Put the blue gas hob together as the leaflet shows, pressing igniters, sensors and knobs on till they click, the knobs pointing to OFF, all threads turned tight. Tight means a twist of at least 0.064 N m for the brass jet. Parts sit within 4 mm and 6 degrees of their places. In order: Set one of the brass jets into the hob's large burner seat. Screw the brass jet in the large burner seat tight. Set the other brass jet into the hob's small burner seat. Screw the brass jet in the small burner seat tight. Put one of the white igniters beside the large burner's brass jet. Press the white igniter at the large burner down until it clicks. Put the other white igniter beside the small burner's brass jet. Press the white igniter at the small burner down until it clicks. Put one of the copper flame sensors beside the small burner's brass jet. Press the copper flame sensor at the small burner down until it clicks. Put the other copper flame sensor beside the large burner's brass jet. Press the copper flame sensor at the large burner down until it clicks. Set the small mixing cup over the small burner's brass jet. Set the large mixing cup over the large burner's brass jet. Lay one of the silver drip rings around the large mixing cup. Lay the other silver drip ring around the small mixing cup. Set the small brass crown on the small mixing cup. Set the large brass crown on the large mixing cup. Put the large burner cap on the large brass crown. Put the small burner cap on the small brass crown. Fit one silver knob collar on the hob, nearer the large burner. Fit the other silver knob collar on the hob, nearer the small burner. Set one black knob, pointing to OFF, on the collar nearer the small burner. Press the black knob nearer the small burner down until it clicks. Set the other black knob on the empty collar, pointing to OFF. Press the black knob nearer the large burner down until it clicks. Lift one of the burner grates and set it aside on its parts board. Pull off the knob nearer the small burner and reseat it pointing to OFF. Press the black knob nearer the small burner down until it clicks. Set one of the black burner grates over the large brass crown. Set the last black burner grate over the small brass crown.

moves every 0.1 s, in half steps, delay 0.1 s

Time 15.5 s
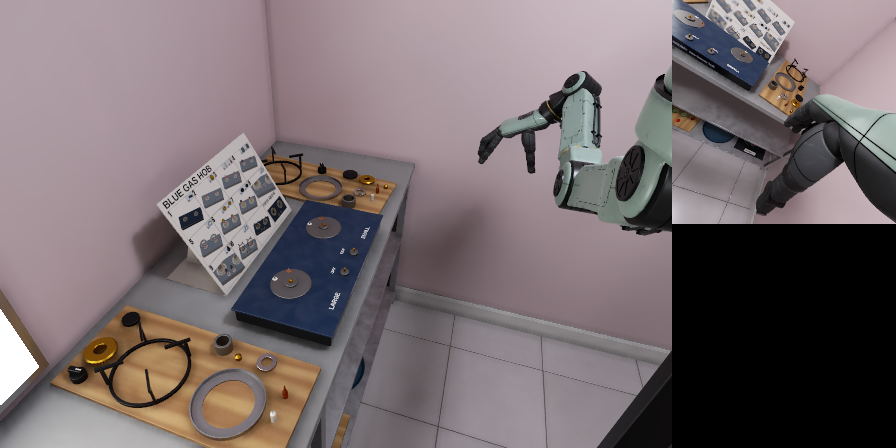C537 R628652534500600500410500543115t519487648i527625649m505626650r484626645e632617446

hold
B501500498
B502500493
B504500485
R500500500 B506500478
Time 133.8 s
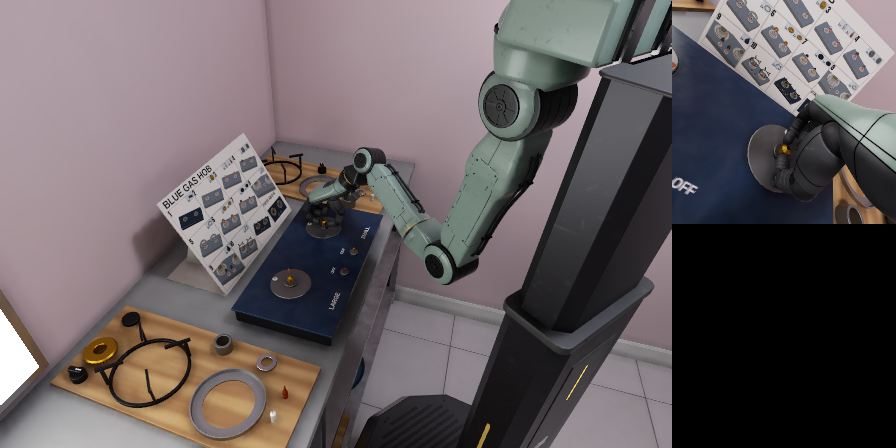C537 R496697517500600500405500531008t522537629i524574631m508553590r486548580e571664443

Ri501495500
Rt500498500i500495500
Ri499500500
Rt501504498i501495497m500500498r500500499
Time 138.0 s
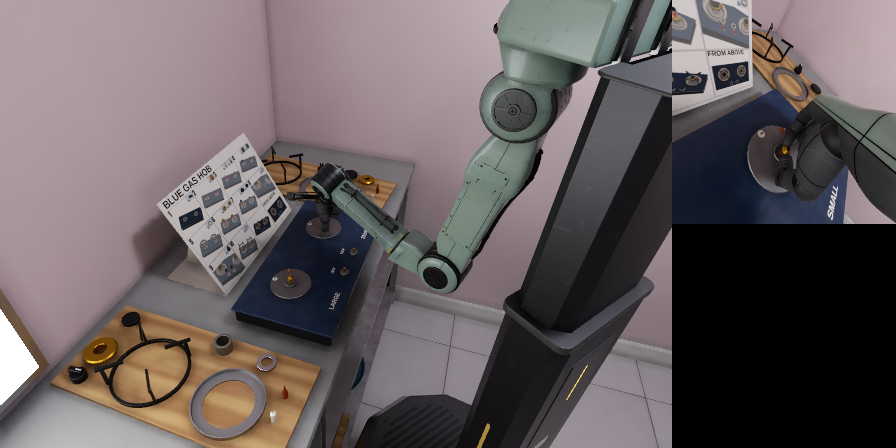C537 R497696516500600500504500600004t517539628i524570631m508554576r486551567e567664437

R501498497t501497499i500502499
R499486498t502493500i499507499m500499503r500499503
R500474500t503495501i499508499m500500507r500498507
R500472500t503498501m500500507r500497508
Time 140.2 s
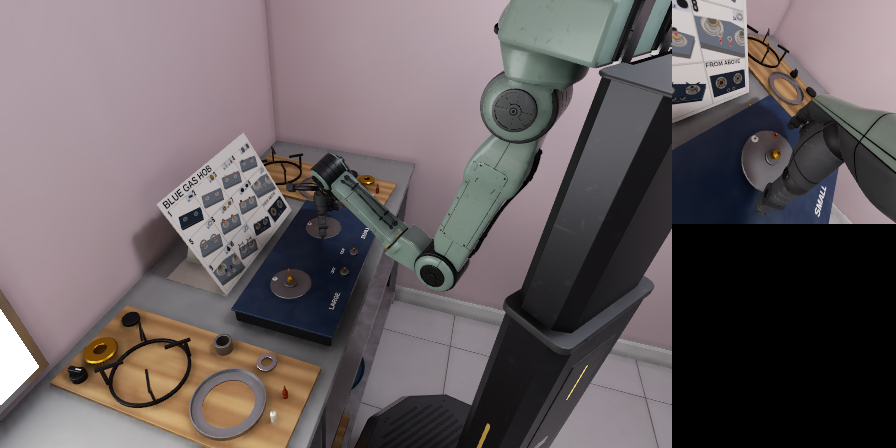C537 R497686515500600500504500600076t520491648i520619649m508553589r486548580e564663439

R493482458500476500500t500512500i500489500
R492494443500470500500t500511500i500489500
R488500431500466500500t500511500i500489500
R488502427497464499500t500511500i500489500
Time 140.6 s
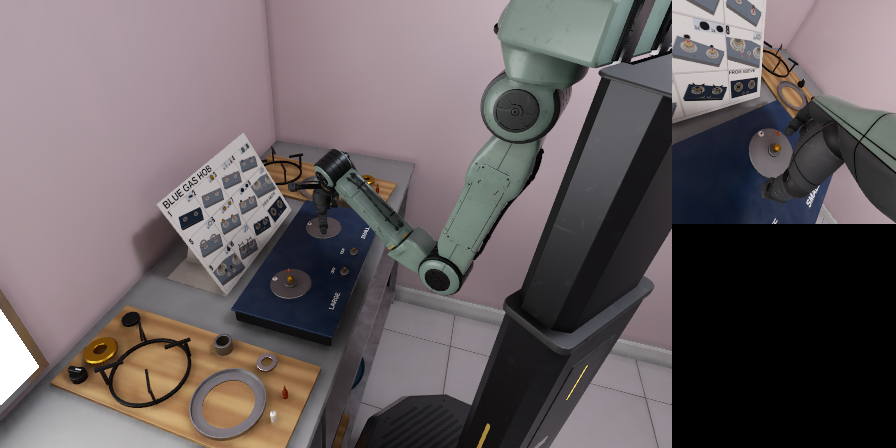C537 R495682506500600500489500599055t520505649i520606650m508553589r486548580e568664435

R488502427497464499500t500511500i500489500
R486500428498464501500t500510500i500489500
R488502427498464501500t500510500i500489500
R489502429498466501500t499510500i500489500
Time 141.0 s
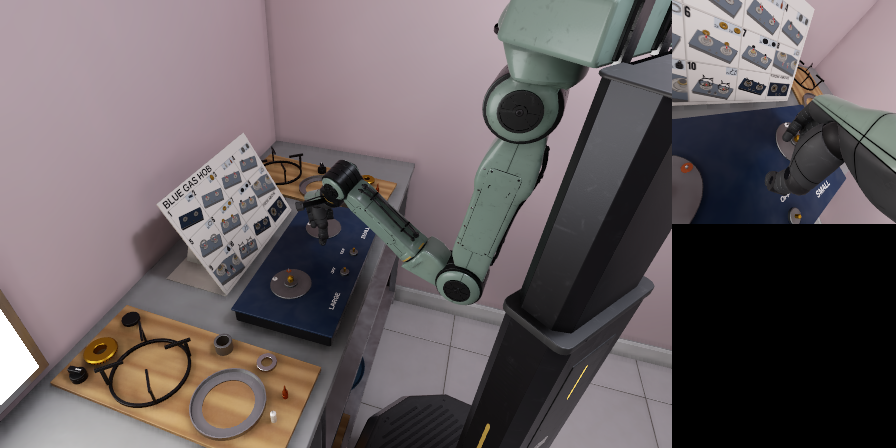C537 R492683490500600500462500592035t520518649i520592650m508553589r486548580e576665429

R488500431498466501500t500509500i501489500
R486502432498464501500t500509500i501496500
R487502434498464501500t500509500i500496500
R490502435498464501500t500504499i500495499r500500499
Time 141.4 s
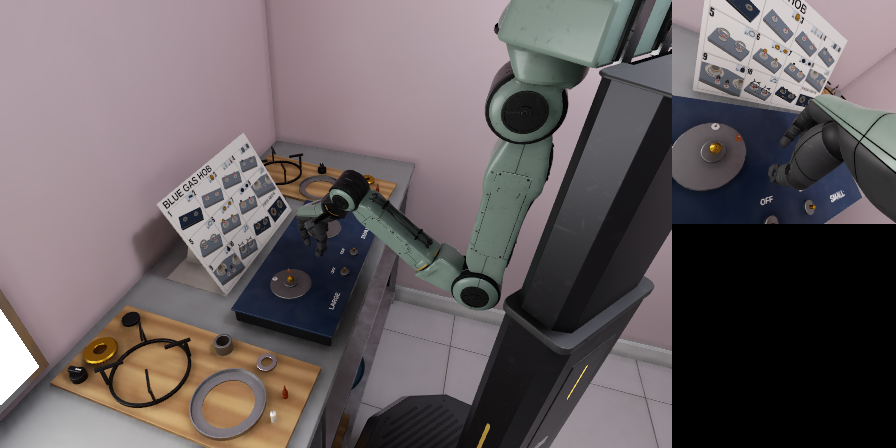C537 R489683472500600500435500576017t520530649i521580650m508553589r486548580e585665425

R490502435498466501500t501519494i503477493m500500497r500501497
R488500436498466501500t500501500i500500501m499500500r500501500
R488502436498464501500t501507499i501496499m499500500r500501500
R487502434498464501500t502520493i503485493m500500498r500500498
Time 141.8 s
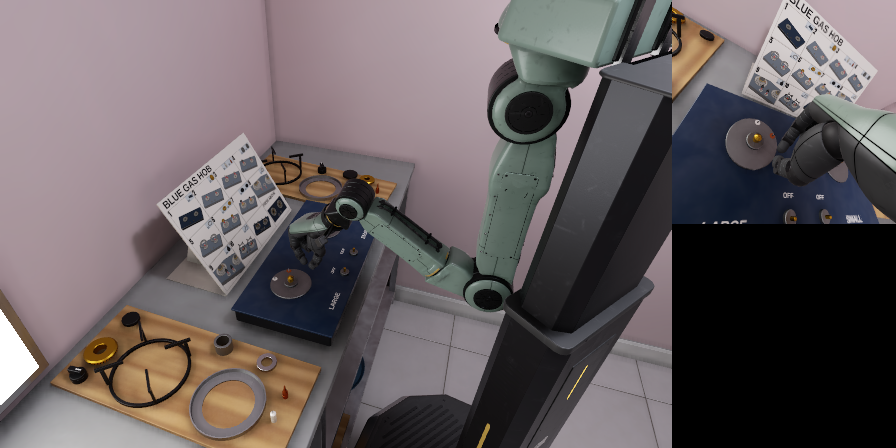C537 R487683457500600500417500556001t520541647i522569648m508553588r486549579e589665425

R487500434498466501500t500496501i499504501m500500501r500499501
R490500435498466501500t499490503i498511504
R490502435497464499500
R488502436499464498500i499506501
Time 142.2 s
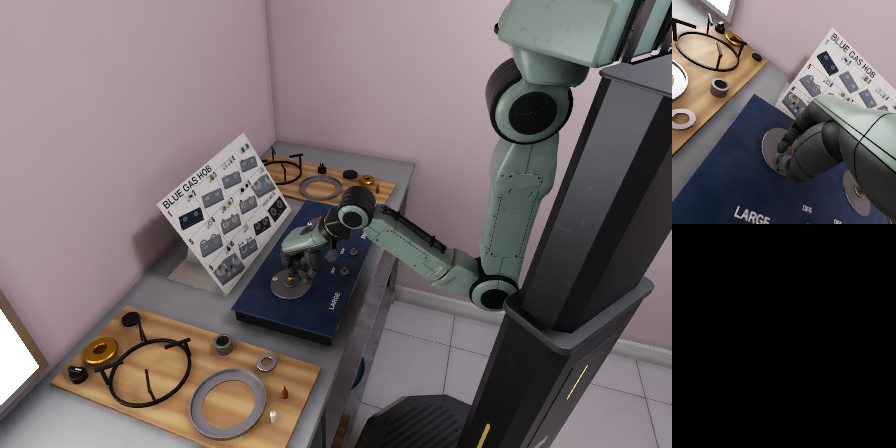C537 R485683444500600500406499535002t520541647i522571649m508553589r486548579e590665425

R488502436498464501500
R488502436498464501500
R488500436498466501500
R488500436497466499500
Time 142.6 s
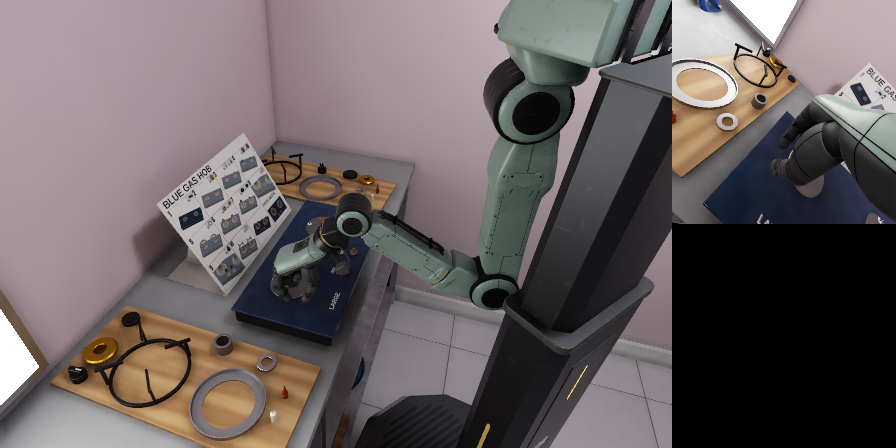C537 R482684428500600501400500504010t520535649i521576650m508553590r486548580e589665426

R488500436497464499500
R487502437498464501500
R488502436498466501500
R488500431498466501500
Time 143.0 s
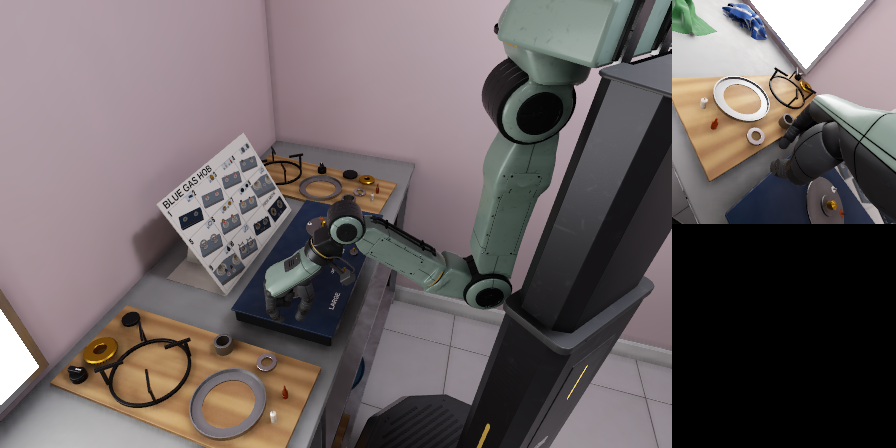C537 R479684413500600500403500477010t520535649i521576650m508553590r486548580e584665427

R487500430498464501500
R486500428498464501500
R486502428496466502500
R487500430496466502500
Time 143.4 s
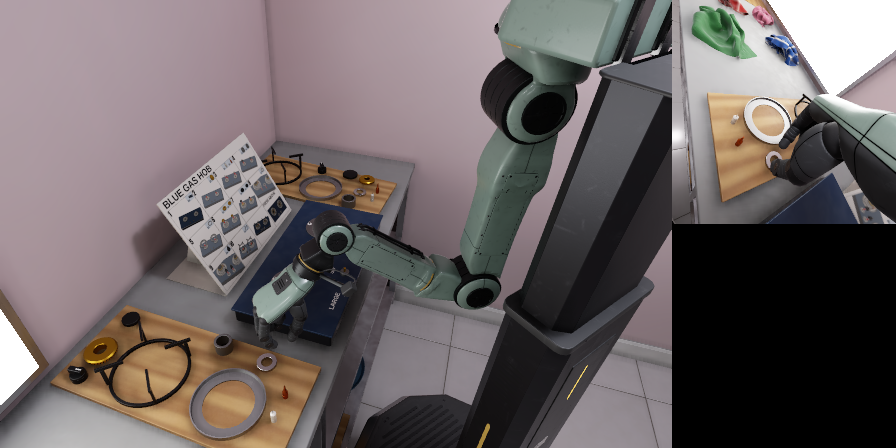C537 R477684399499600500411499454010t520535649i521576650m508553590r486548580e578665426

R487500430496464502500
R486502432496464502500
R487506437498466501500
R489520447498474501500
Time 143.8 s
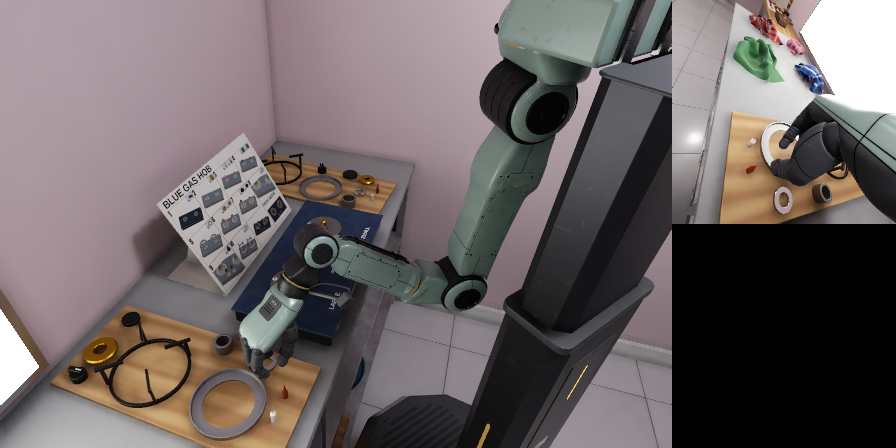C537 R474684382498600498429497429010t520535649i521576650m508553590r486548580e568665424

R492536456498482501500
R496542475498490501500
R498538492
R500524500
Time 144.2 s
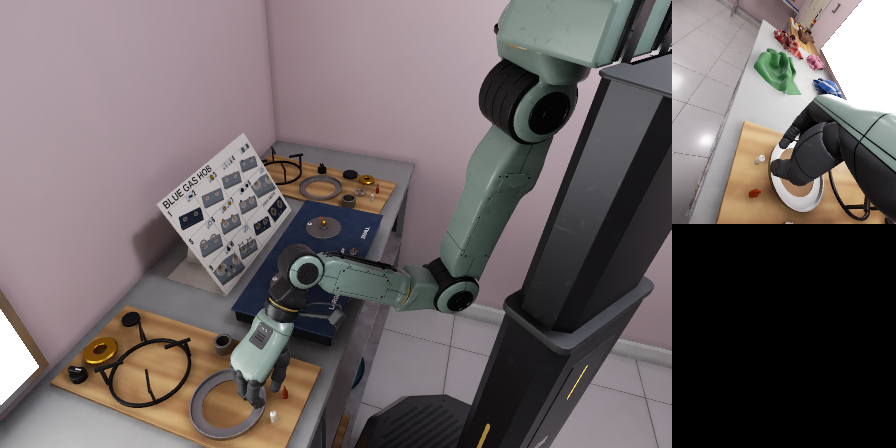C537 R472691374498600498438497421010t520535649i521576650m508553590r486548580e566664423

R501508502
hold
hold
R503516496499500498500
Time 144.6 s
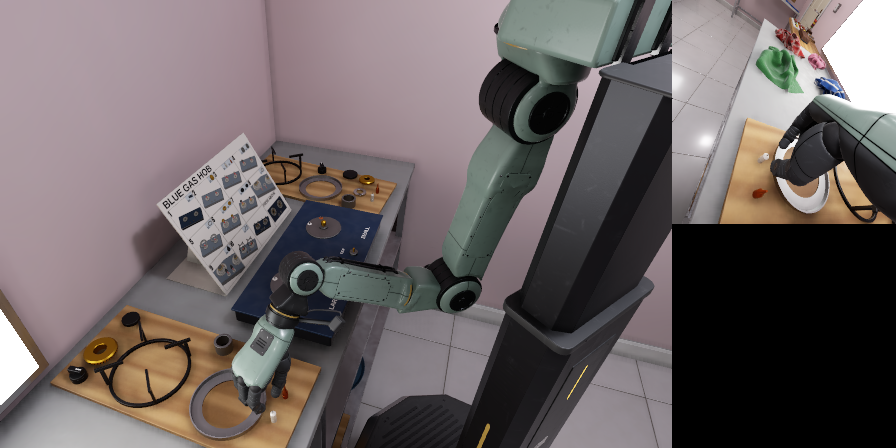C537 R472694374497600497438496421010t520535649i521576650m508553590r486548580e568665423

R505530493
R505534493
R506534494
R506532494
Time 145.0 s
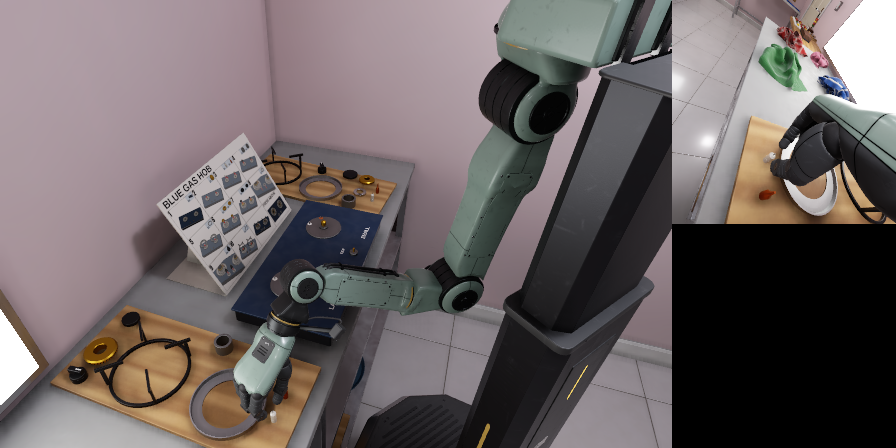C537 R473699372499600497438497421010t520535649i521576650m508553590r486548580e569665423

R504526495
R501514497
hold
hold
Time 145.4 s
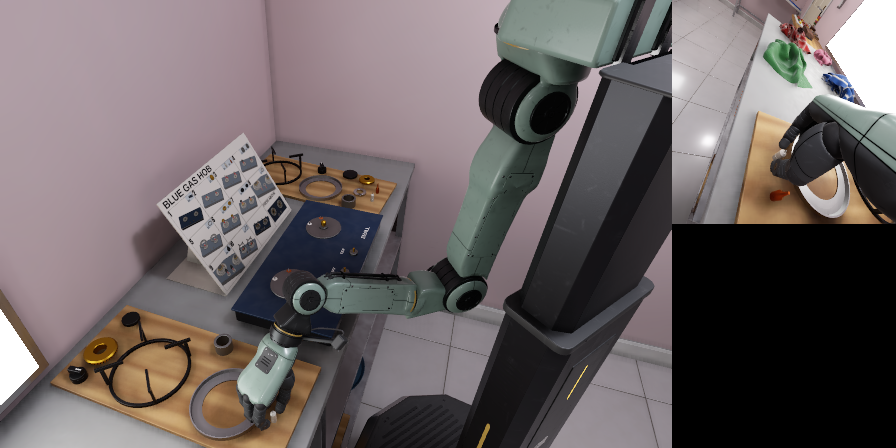C537 R474705371498600497438497421010t520535649i521576650m508553590r486548580e571665424

Rt500502500i500499500
Rt500506500i500496500
hold
Rt500505500i500496500
Rt500505500i501496500
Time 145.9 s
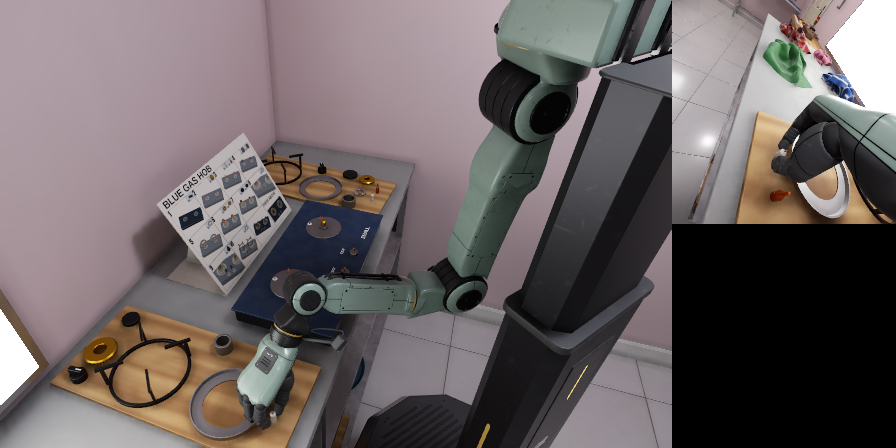C537 R474705371498600497438496421004t520540649i521573650m508553590r486548580e571665424

Rt500499500i501496500
Ri501496500
Rt500499499i500496500
Rt500507499i500497499m500500499r500500499
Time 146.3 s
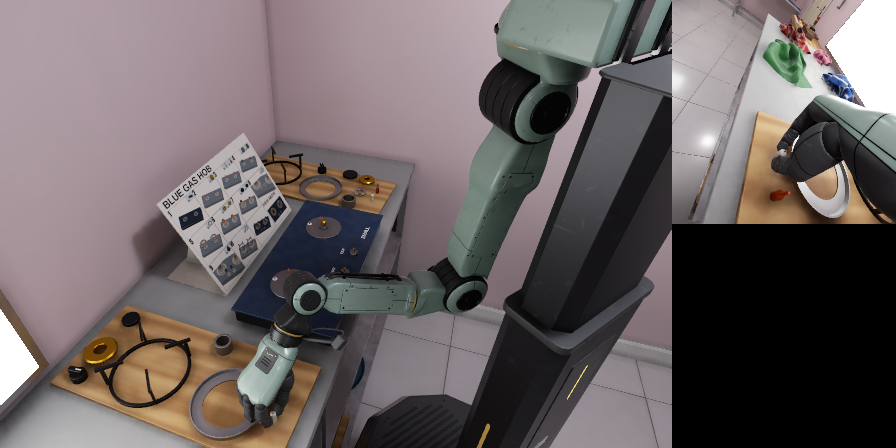C537 R474705371498600497438496421002t520539649i522569650m508553590r486548580e571665424

Rt501513497i501494497m500500496r500500497
Rt501516496i501490496r500500496
Ri502489496m500500496
Rm500500496r500500496
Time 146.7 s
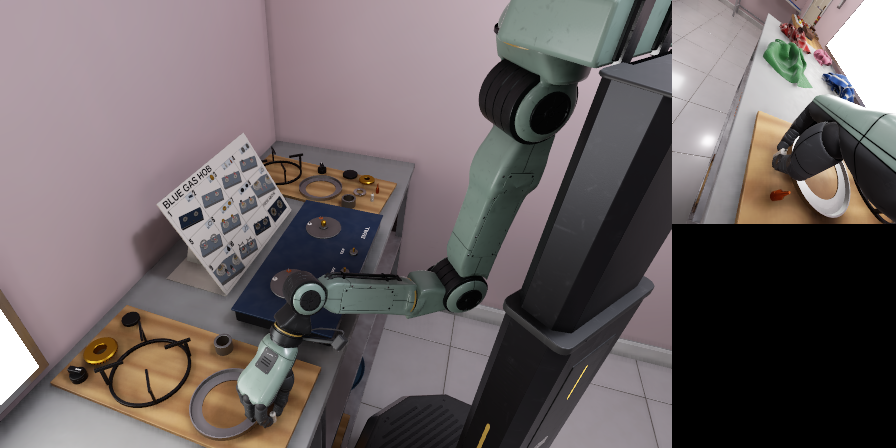C537 R474705371498600497438497421000t519543649i522569650m508553586r486548576e571665424

hold
Rm500500496r500500497
R500496500m500500496r500501497
R500474500
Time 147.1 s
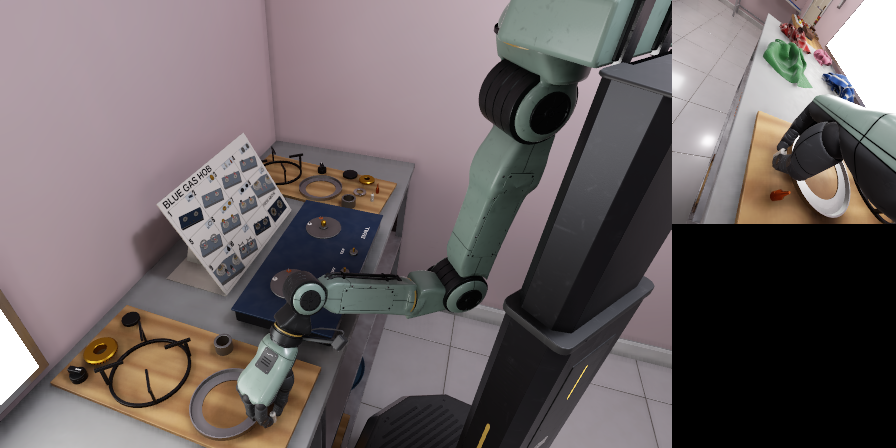C537 R474705371498600497438497421000t519543649i522569650m508553581r486548572e571665424

R499450503m500500497r500501497
R493446513500508500500m500500497r500501497
R487454527502518499500
R482472539501528497500t502512496m500501497r500501498
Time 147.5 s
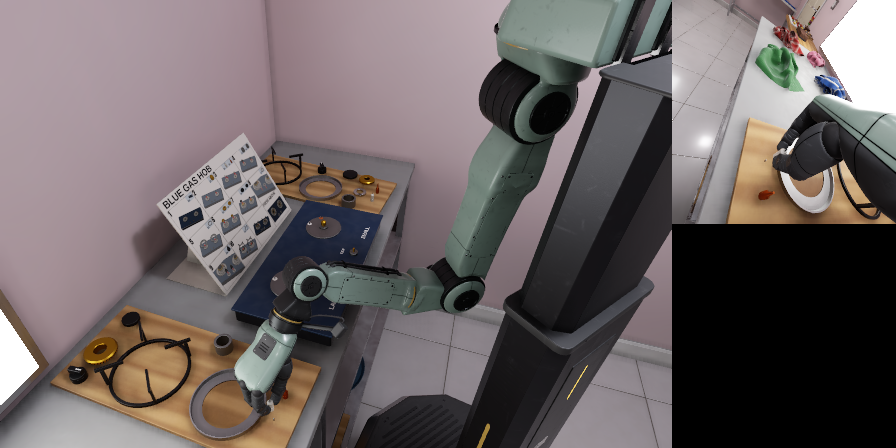C537 R473694374498600497433497426000t519543649i522569650m508553577r486550569e569665424

R479488545501534497500
R478496548503536496500r500502499
R476496549504536498500
R476496549502534499500
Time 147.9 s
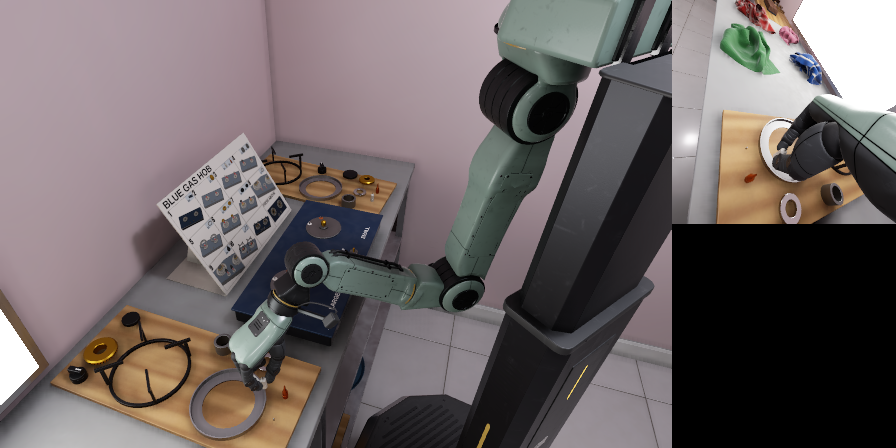C537 R468692385500600498415499447000t520543648i522569650m508554575r486552567e570665424

R479496550502534499500
R482496551502536499500
R484496551502536499500
R487496552503536501500
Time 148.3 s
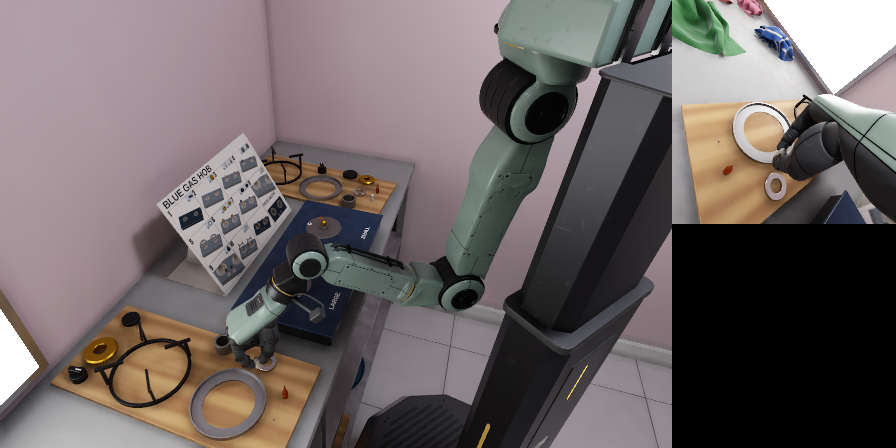C537 R464691397501600498404500472000t520543648i522569650m508554575r486552567e570665425

R487496552503536501500
R489496551502536499500
R489496551502536499500
R492496552503536501500
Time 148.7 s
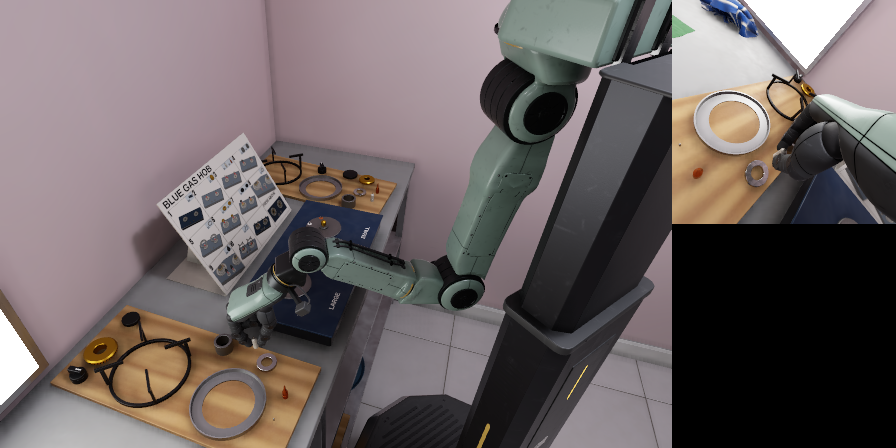C537 R461690409501600499400501500000t520543648i522569650m508554575r486552567e570665425

R493496551500536500500
R496496552500534500500
R497496554502534499500
R499496553502536499500
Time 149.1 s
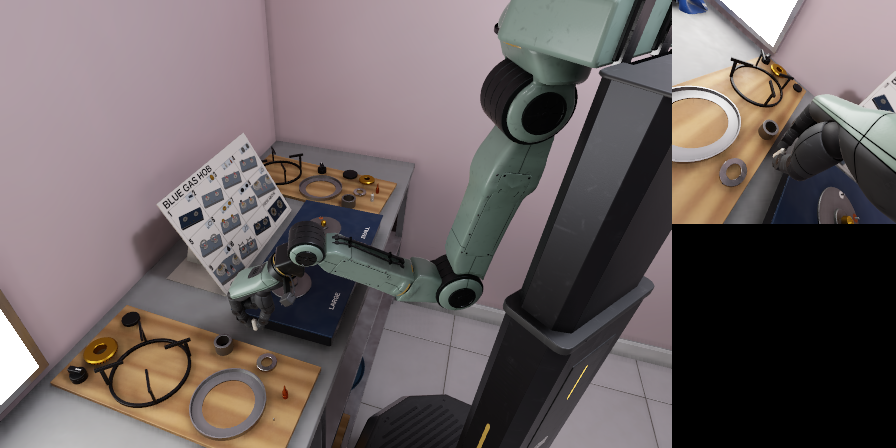C537 R460689421500600498404501527000t520543648i522569650m508554575r486552567e569665426

R501496552502536499500
R503496553503536501500
R504496554503536501500
R506496554502536499500
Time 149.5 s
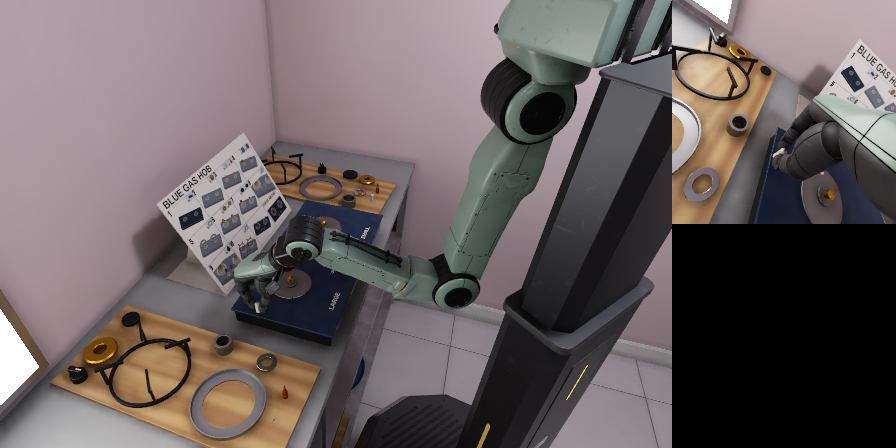C537 R460688433500600499415500553000t520543648i522569650m508554575r486552567e568665426

R508496553502536499500
R508496553503534501500
R510496552503534501500
R512496552503536501500
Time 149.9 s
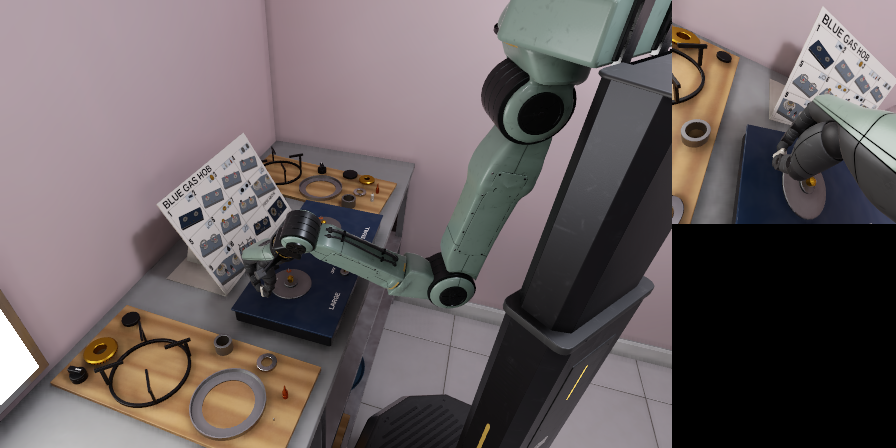C537 R462688443499600500430500572000t520543648i522569650m508554575r486552567e566664426

R512496552503536501500
R514496551504534500500
R515496549504532500500
R510496536503526501500
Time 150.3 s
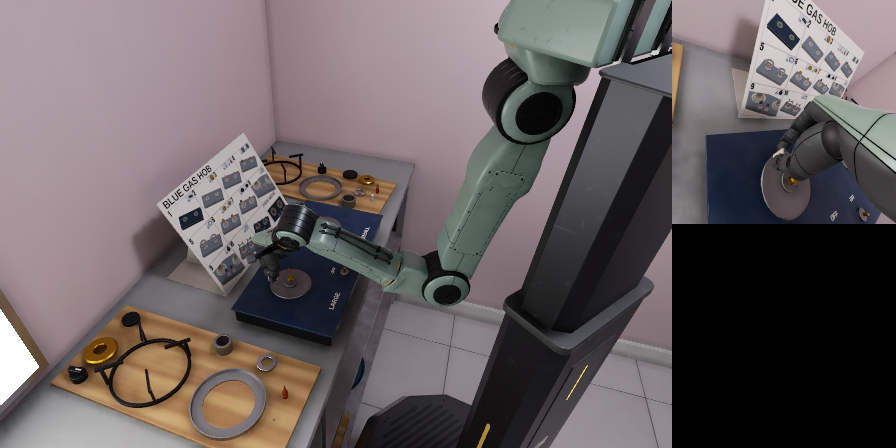C537 R465687455498600502452498588000t520543648i522569650m508554575r486552567e564664427

R506496524503518501500
R502498512502508499500
hold
R500500500500500500500
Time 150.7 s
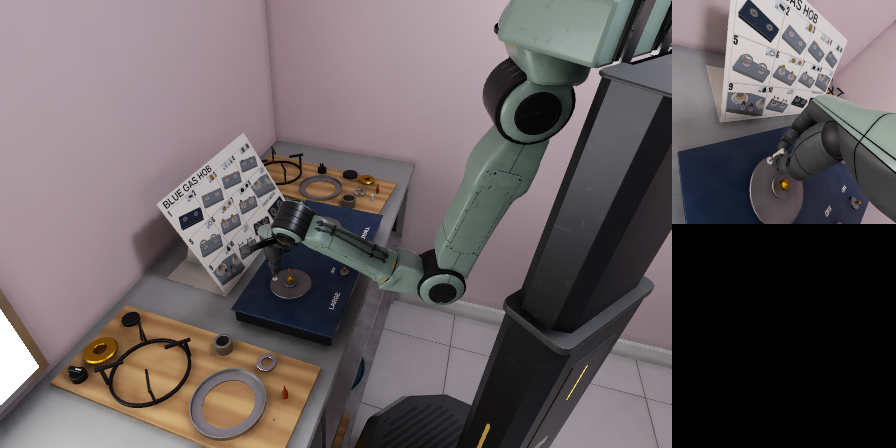C537 R466686460498600503462497593000t520543648i522569650m508554575r486552567e561664428

hold
R500502500
R500508500
R500514500501502502500
R500514500
R500512500
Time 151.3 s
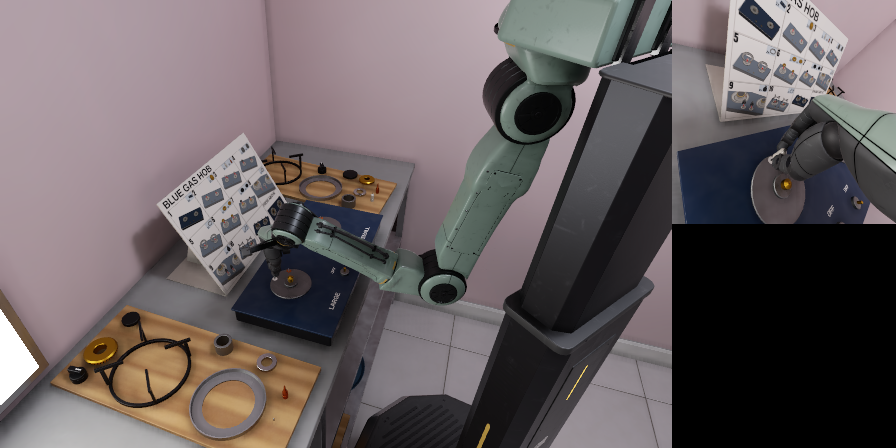C537 R466688460498600503463496593000t520543648i522569650m508554575r486552567e563664428

R500512500
R500514500
hold
hold
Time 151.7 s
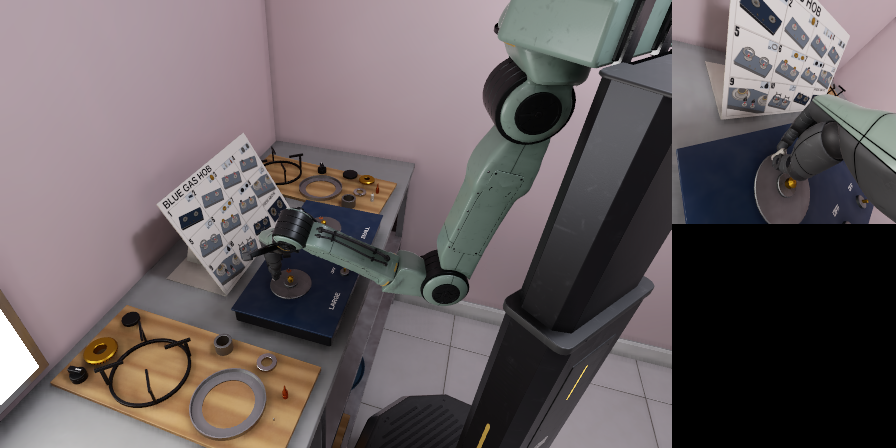C537 R466691460498600503463496593000t519543648i522569650m508554575r486552567e563664427

hold
hold
R500500500t502509497i501491497
Rt500503499i500497499
Rt500499500i500501500
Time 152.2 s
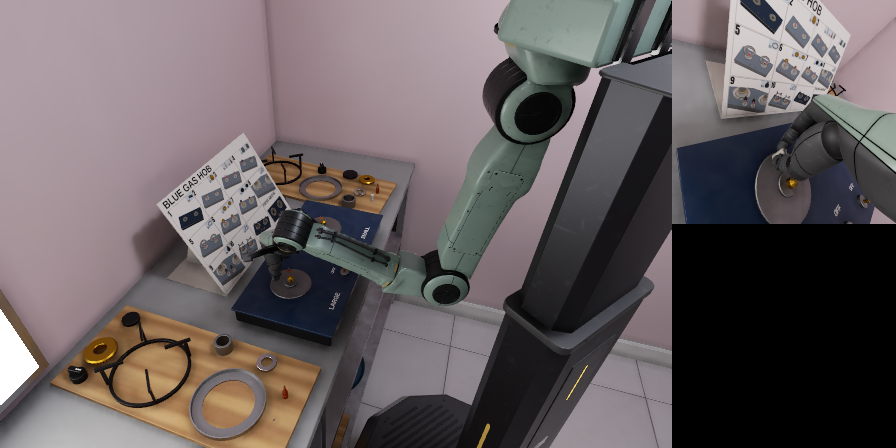C537 R466691460498600503463496593000t520543648i522569650m508554575r486552567e564664427

hold
Rt500499500i500501500
hold
Rt500497500i500503500
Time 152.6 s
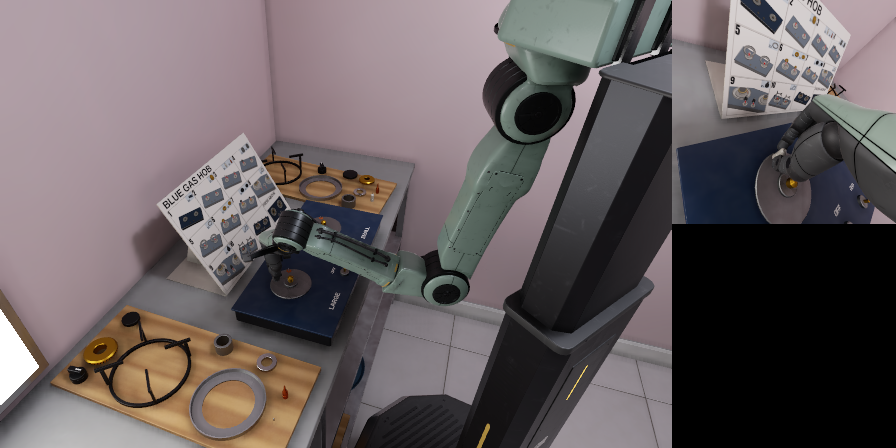C537 R466691460498600503463496593002t519541649i522571650m508554575r486552567e564664427

Rt500494500i499506500m500498503r500498503
Rm500499505r500497507
Ri499503500m500499510r500497508
R500496500r500498507
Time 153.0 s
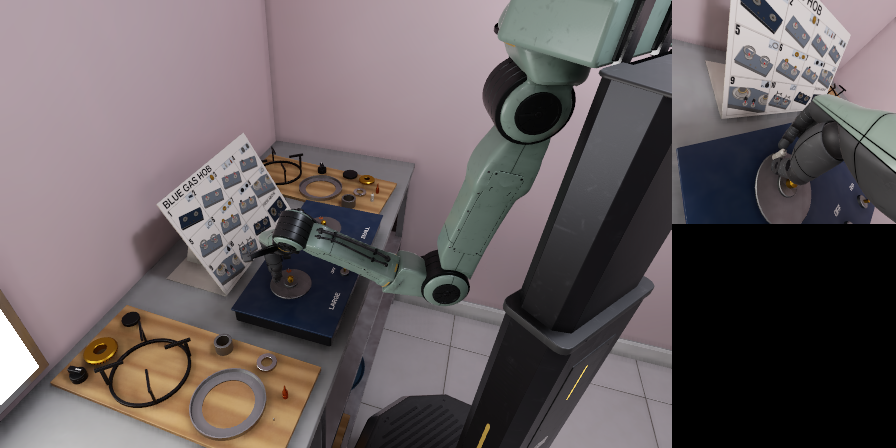C537 R466691460498600503463496593010t519536649i521577650m508553579r487549572e564664427

R502480499m500500504r500500505
R502464499m500500503r500500504
R500462500501500497500m500500503
R500468500
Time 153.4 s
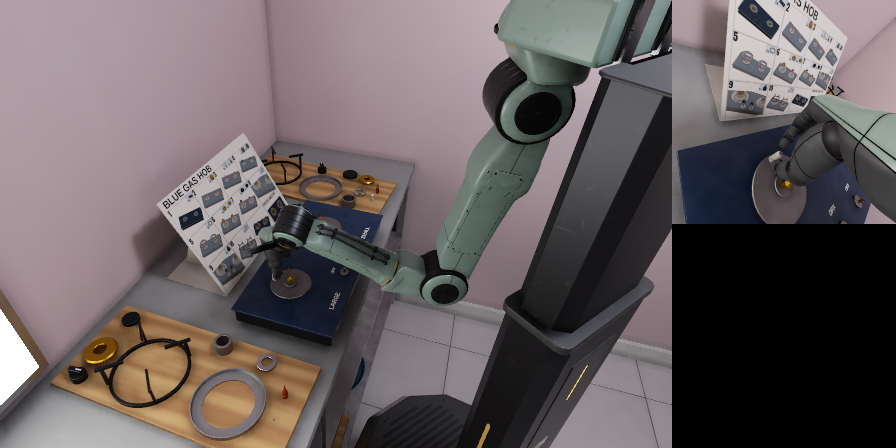C537 R466686460497600503463496593010t519535649i521577650m508552586r487548579e561664428

R500484500m500500503
hold
R500498500
hold
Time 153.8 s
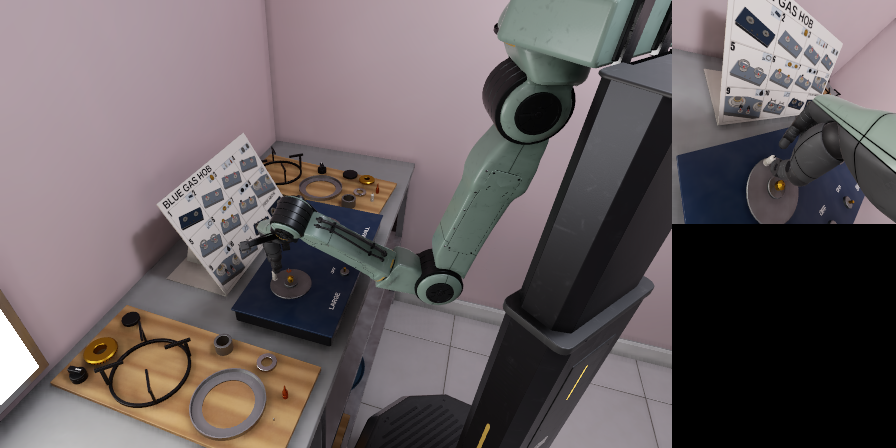C537 R466683460499600503463496593010t519535649i521577650m508552589r487548579e560663428

R500500500
hold
R504500491
R511500474
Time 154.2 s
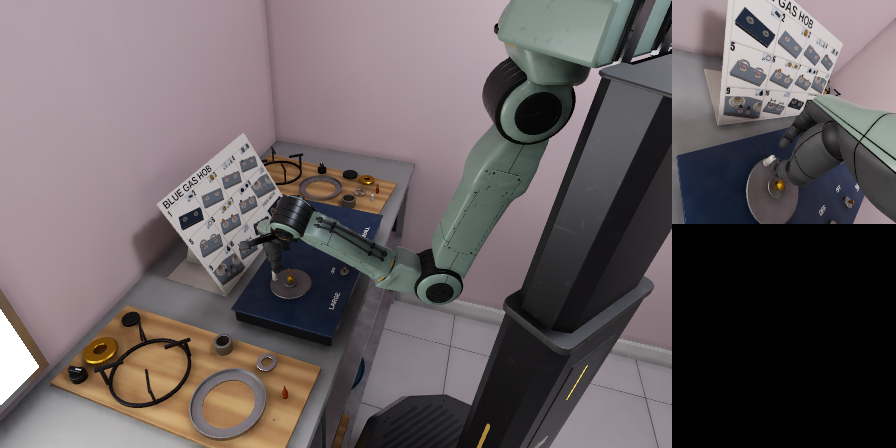C537 R466683459499600503463496593010t519535649i521577650m508552590r487548579e560663428

R512502471
R507508483
R503514496
R500520500
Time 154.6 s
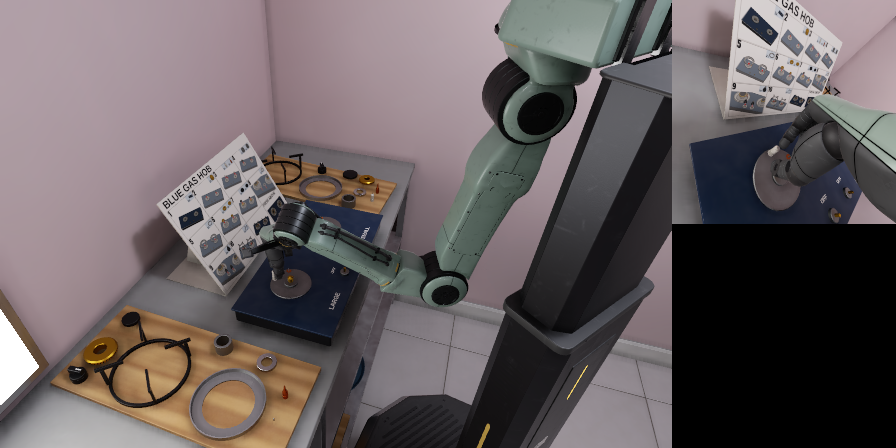C537 R468684455498600504463496593010t519535649i521577650m508552590r487548579e562664427

R498522501
R502530499i499502501
R502532499
R501532497
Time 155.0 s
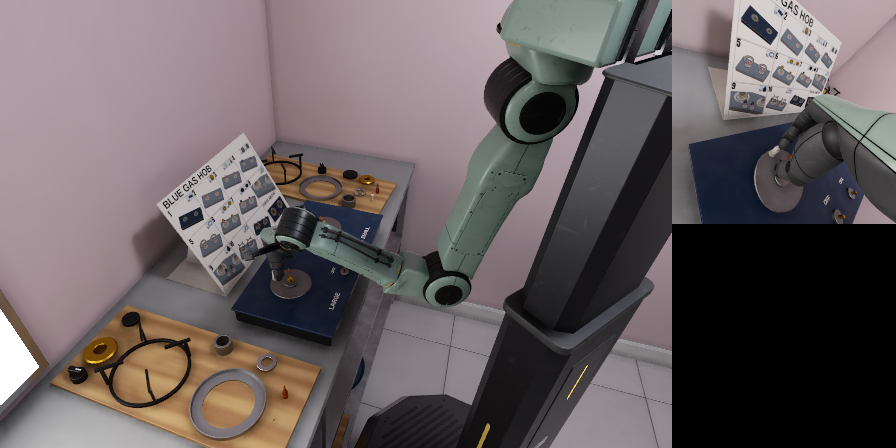C537 R468685455496600505464494593009t519535649i521575649m508552590r487548579e563664427

Ri499504501
Ri499504502
R501532497i499505502
R501520497
R501496497i499506502
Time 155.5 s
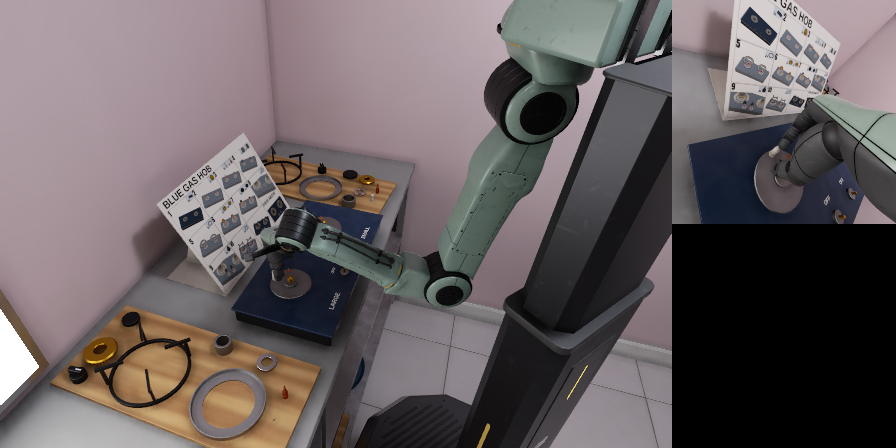C537 R468685455496600506464493593009t519535649i521575650m508552590r487548579e563664426

R512482518
R530478552495502498500i500501500
R548484576i500498499
R555494586497502499500
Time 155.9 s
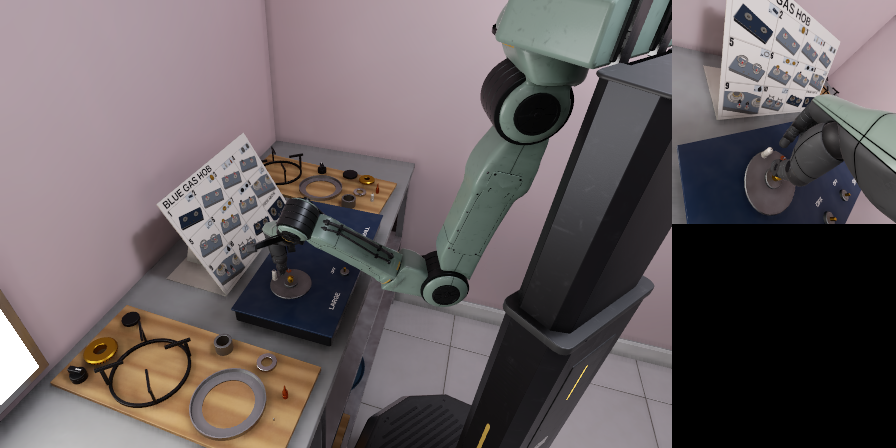C537 R472682462498600503464497593011t519535649i520579651m508552590r487548579e566664428

R554504587496504497500i500498499
R551506586
R554506587499502498500
R554506589500504500500
